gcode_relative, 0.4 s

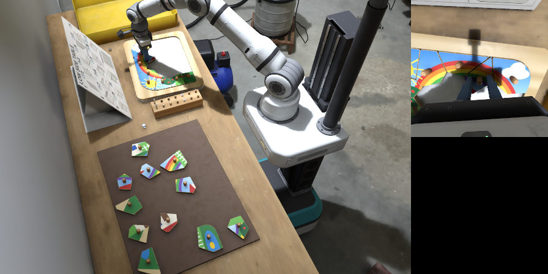R 467 -537 908, 0 1 -100, 14 -99 -1, 30. Base. Camera 652 827 2078, -20 -56 -80, -94 34 -1

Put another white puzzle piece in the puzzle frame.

G91 G1 X12.6 Y35.7 Z25.6 A-0.1 B0.1 C-0.5 S30.4
